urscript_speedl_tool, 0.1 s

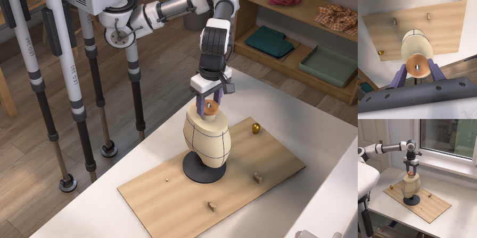R 85 836 876, -1 100 1, -76 -1 -65, 53. Base. Camera 1121, 0 71 70, 100 0 0

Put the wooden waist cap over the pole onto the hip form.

speedl(in_tool([0.000, 0.000, 0.009, 0.00, 0.00, 0.00]), a=5)
rq_move(150)
set_base([0.000, 0.000, 0.00])
